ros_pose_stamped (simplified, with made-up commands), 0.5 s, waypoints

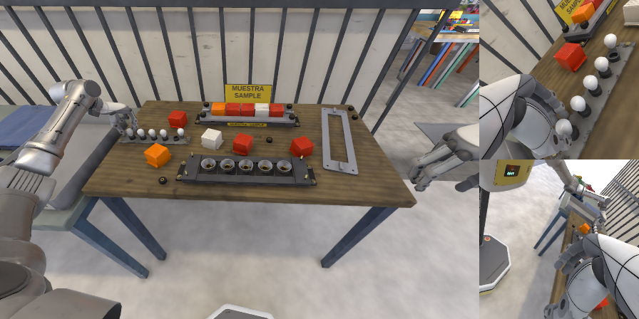R 419 -319 1112, 0 0 -100, 0 100 0, 59, tips 12 13 134, 26 88 135, 7 88 135, -11 44 71. L 693 592 903, 0 0 -100, -93 37 0, 22, tips 15 -28 134, 26 -67 136, 6 -65 136, -11 -43 71. Base. Head 11 46. Camera 134 15 1409, 68 13 -72, 18 -98 0
right_pose: {position: {x: 0.4186, y: -0.3193, z: 1.1116}, orientation: {x: 0.002, y: -1.000, z: -0.001, w: 0.001}}
right_gripper: {position: 0.0593}
right_thumb: {thumb_x: 0.0124, thumb_y: 0.0129, thumb_z: 0.1340}
right_index: {index_x: 0.0257, index_y: 0.0883, index_z: 0.1353}
right_middle: {middle_x: 0.0071, middle_y: 0.0884, middle_z: 0.1354}
right_ring: {ring_x: -0.0107, ring_y: 0.0435, ring_z: 0.0711}
left_pose: {position: {x: 0.6930, y: 0.5920, z: 0.9031}, orientation: {x: 0.561, y: -0.828, z: -0.001, w: 0.000}}
left_gripper: {position: 0.0221}
left_thumb: {thumb_x: 0.0148, thumb_y: -0.0278, thumb_z: 0.1338}
left_index: {index_x: 0.0260, index_y: -0.0670, index_z: 0.1361}
left_middle: {middle_x: 0.0064, middle_y: -0.0653, middle_z: 0.1358}
left_ring: {ring_x: -0.0110, ring_y: -0.0434, ring_z: 0.0714}
base: {forward: 0.0000, left: 0.0000, turn_left: 0.000}
head: {pan: 0.185, tilt: 0.806}

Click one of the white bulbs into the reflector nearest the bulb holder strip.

right_pose: {position: {x: 0.4177, y: -0.3200, z: 1.1123}, orientation: {x: 0.002, y: -1.000, z: -0.001, w: 0.001}}
right_gripper: {position: 0.0592}
right_thumb: {thumb_x: 0.0121, thumb_y: 0.0122, thumb_z: 0.1339}
right_index: {index_x: 0.0257, index_y: 0.0880, index_z: 0.1353}
right_ring: {ring_x: -0.0113, ring_y: 0.0431, ring_z: 0.0713}
left_pose: {position: {x: 0.6930, y: 0.5920, z: 0.9151}, orientation: {x: 0.561, y: -0.828, z: -0.001, w: 0.001}}
left_gripper: {position: 0.0034}
left_thumb: {thumb_x: 0.0173, thumb_y: -0.0563, thumb_z: 0.1258}
left_index: {index_x: 0.0232, index_y: -0.0508, index_z: 0.1307}
left_middle: {middle_x: 0.0058, middle_y: -0.0544, middle_z: 0.1302}
left_ring: {ring_x: -0.0110, ring_y: -0.0434, ring_z: 0.0661}
base: {forward: 0.0001, left: -0.0001, turn_left: 0.000}
